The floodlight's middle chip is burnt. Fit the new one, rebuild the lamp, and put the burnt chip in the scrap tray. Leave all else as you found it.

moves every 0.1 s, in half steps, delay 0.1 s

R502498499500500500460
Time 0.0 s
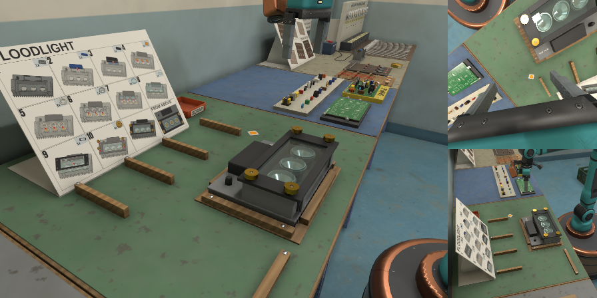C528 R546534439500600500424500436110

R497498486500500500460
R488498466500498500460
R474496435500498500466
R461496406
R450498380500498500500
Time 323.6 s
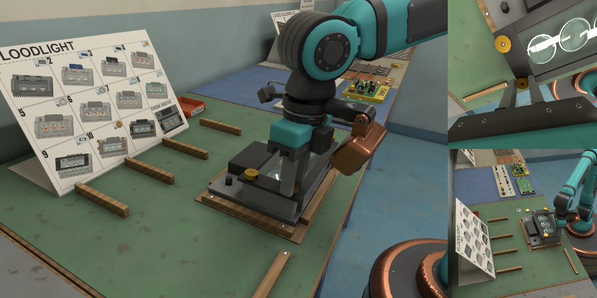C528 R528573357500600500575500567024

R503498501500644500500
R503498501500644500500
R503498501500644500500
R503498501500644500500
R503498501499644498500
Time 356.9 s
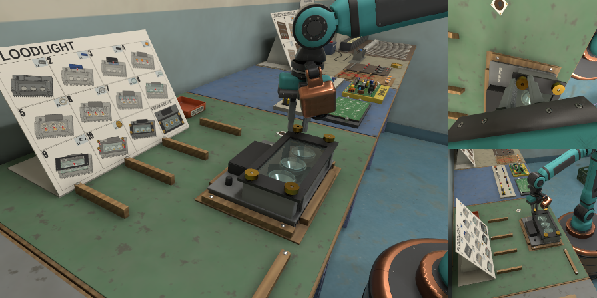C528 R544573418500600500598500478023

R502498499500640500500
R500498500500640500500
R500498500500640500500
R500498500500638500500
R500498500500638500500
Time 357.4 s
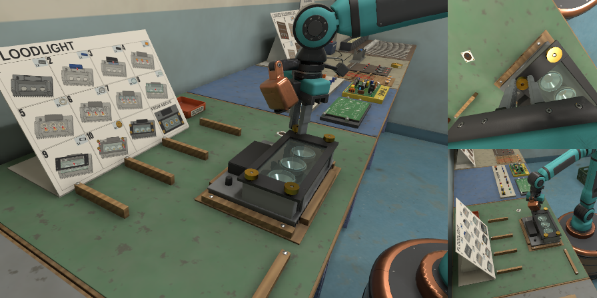C528 R544573418500600499533499406023

R500498500500640500500
R500498500500640500500
R501498502502640499500
R501498502502640499500
R501498502502640499500
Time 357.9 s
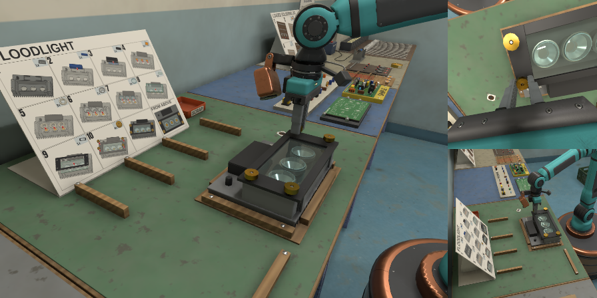C528 R544573418500600499431500428023

R501498502502640499500
R501498502502640499500
R501498502502640499500
R501498504502640499500
R501498504502638499500
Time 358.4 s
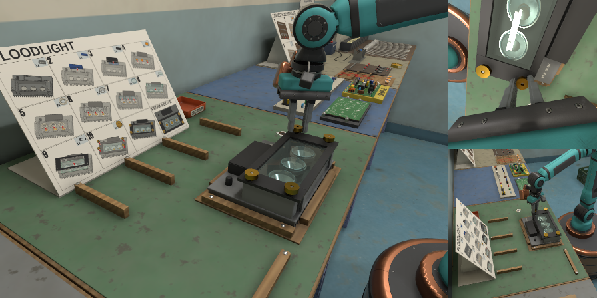C528 R544573418500600499401500511023

R503498503502638499500
R503498503502640499500
R503498503500640500500
R503498503499640498500
R503498501499620498500
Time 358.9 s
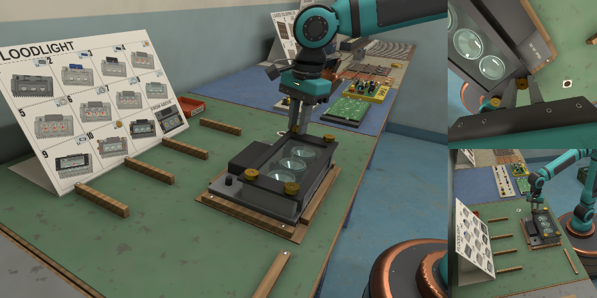C528 R544573418499600500456500590023

R503498501499578498500
hold
hold
hold
hold
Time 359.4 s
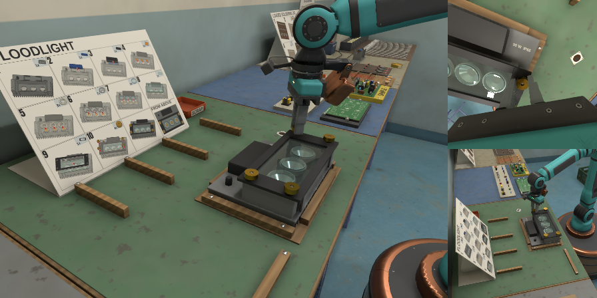C528 R544573418500600500499500600023

R503498501500492500510
R503498501500480500509
R504498501500442500500
R504498501500402500500
R504498501500372500500
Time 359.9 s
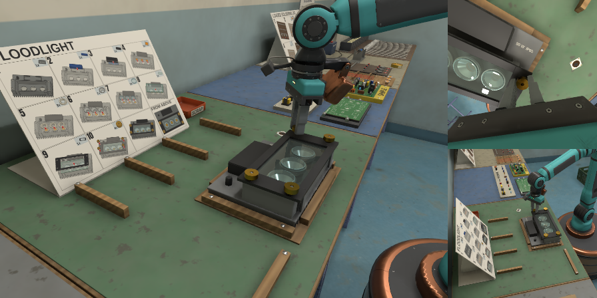C528 R544573418500600500473500596023

R504498501500358500500
R503498501500354500500
R502498499501354502500
R502498499501356502500
R502496499501356502500
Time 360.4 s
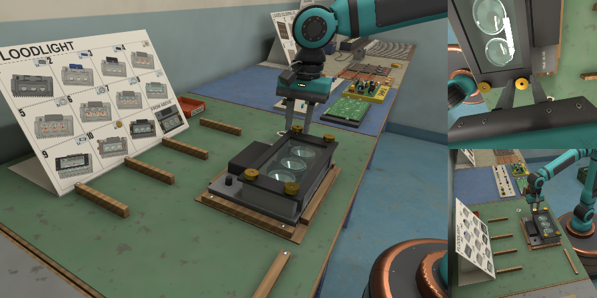C528 R544574418500600500407500536032

R502496499501356502500
R502496499500356500500
R504498501500356500500
R504498501500356500500
R504498501501356502500
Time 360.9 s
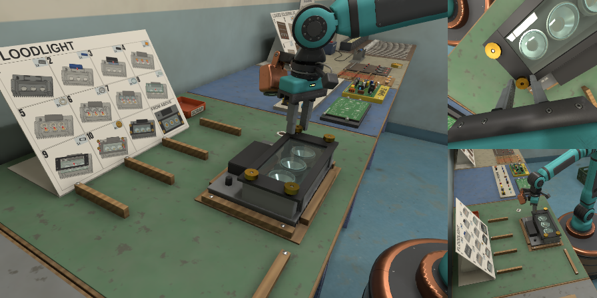C528 R544574418500600500422500438032

R502496499501356502500
R502496499500354500500
R502496499500354500500
R502498499500356500500
R502498499498356501500
